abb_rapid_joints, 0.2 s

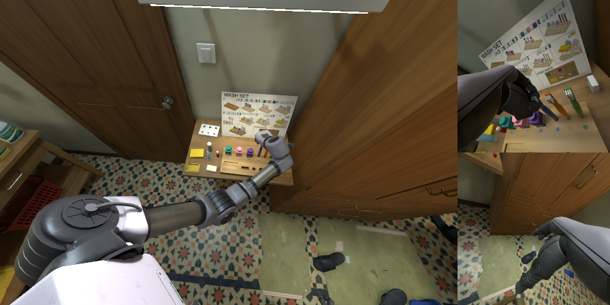R joints -41 21 129 5 -50 17, 272 -329 84, 0 0 -100, 100 0 0, 96, tips 15 -12 123, 26 105 124, 5 106 125, -16 106 122, -40 102 103. L joints 35 -14 58 -51 -73 70, 658 232 172, 11 7 -99, -55 -83 -12, 0, tips 14 -39 123, 22 -60 126, 5 -47 122, -12 -43 56, -28 -40 51. Torso joints 539. Base. Head 45 60. Camera 208 48 856, 35 36 -86, 71 -70 0
T_ROB_R: MoveAbsJ [-41.2,20.9,128.7,5.5,-49.8,17.0], vmax, fine, tool0;
T_ROB_R: g_MoveTo 96.0;
T_ROB_R: Set_thumb [15.0,-12.1,123.1];
T_ROB_R: Set_index [25.9,105.5,124.4];
T_ROB_R: Set_middle [5.0,106.4,125.3];
T_ROB_R: Set_ring [-16.1,106.2,121.7];
T_ROB_R: Set_little [-39.7,102.0,103.2];
T_ROB_L: MoveAbsJ [34.7,-14.2,57.7,-51.0,-72.8,70.1], vmax, fine, tool0;
T_ROB_L: g_MoveTo 0.0;
T_ROB_L: Set_thumb [13.6,-39.4,122.5];
T_ROB_L: Set_index [21.6,-60.2,126.1];
T_ROB_L: Set_middle [5.0,-47.1,122.1];
T_ROB_L: Set_ring [-11.8,-42.9,55.9];
T_ROB_L: Set_little [-27.7,-39.9,50.9];
Set_torso [539.0];
Set_base [0.0,0.0,0.0];
Set_head [45.3,59.9];

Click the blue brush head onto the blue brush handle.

T_ROB_R: MoveAbsJ [-41.5,21.0,128.9,5.4,-49.8,17.2], vmax, fine, tool0;
T_ROB_R: Set_thumb [15.0,-12.0,123.1];
T_ROB_R: Set_index [25.9,105.4,124.4];
T_ROB_R: Set_ring [-16.1,106.2,121.8];
T_ROB_L: MoveAbsJ [34.5,-14.1,57.4,-50.6,-73.0,69.9], vmax, fine, tool0;
T_ROB_L: Set_thumb [18.3,-66.5,109.6];
T_ROB_L: Set_index [19.6,-38.2,117.1];
T_ROB_L: Set_middle [5.0,-37.4,116.3];
T_ROB_L: Set_ring [-11.7,-43.0,55.9];
T_ROB_L: Set_little [-27.5,-39.9,50.8];
Set_base [0.1,-0.1,0.0];
